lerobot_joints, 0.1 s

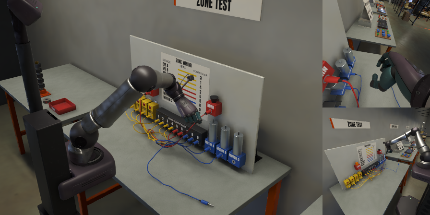R joints 43 46 65 97 96 -86 -24, 580 -123 287, 39 -9 -92, -25 -97 -1, 14, tips 17 26 106, 17 67 108, 6 43 74, -10 41 65, -21 39 59. Torso joints 800. Base. Camera -448 -1127 1077, 56 70 -45, 77 -64 -2
{"j1.pos": 42.7, "j2.pos": 46.2, "j3.pos": 64.6, "j4.pos": 96.5, "j5.pos": 95.6, "j6.pos": -86.1, "j7.pos": -23.9, "grip.pos": 14, "thumb_x.pos": 17.2, "thumb_y.pos": 26.4, "thumb_z.pos": 106.2, "index_x.pos": 17.3, "index_y.pos": 67.1, "index_z.pos": 107.7, "middle_x.pos": 6.5, "middle_y.pos": 43.3, "middle_z.pos": 73.8, "ring_x.pos": -9.9, "ring_y.pos": 41.2, "ring_z.pos": 64.9, "little_x.pos": -21.4, "little_y.pos": 39.3, "little_z.pos": 59.4, "t1.pos": 800.1, "forward.pos": 0.0, "left.pos": 0.0, "turn_left.pos": 0.0}

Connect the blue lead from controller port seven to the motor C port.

{"j1.pos": 44.2, "j2.pos": 48.9, "j3.pos": 59.4, "j4.pos": 102.0, "j5.pos": 96.5, "j6.pos": -87.4, "j7.pos": -7.9, "grip.pos": 14, "thumb_x.pos": 17.1, "thumb_y.pos": 26.4, "thumb_z.pos": 106.2, "index_x.pos": 16.8, "index_y.pos": 66.9, "index_z.pos": 107.6, "middle_x.pos": 6.5, "middle_y.pos": 43.3, "middle_z.pos": 73.9, "ring_x.pos": -9.9, "ring_y.pos": 40.2, "ring_z.pos": 65.7, "little_x.pos": -21.1, "little_y.pos": 39.6, "little_z.pos": 58.6, "t1.pos": 800.1, "forward.pos": 0.0, "left.pos": 0.0, "turn_left.pos": 0.0}
